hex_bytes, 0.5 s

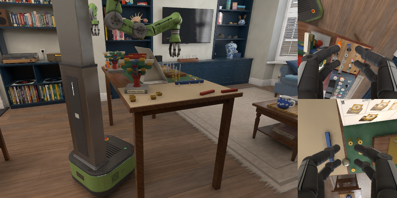R 195 126 1396, 0 100 1, -24 -1 97, 28, tips 18 -22 147, 18 22 146, -18 22 147, -18 -22 147. L -566 -41 1996, 1 100 0, -61 0 80, 30, tips 18 23 146, 18 -23 146, -18 -23 147, -18 23 147. Base. Camera 1158, 0 33 94, 100 1 0

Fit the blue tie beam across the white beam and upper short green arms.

65A4ABBEB800800800C678008008008008008008008008008008008007FC7F87FD800800800C32800800800800800800800800800800800800800800800
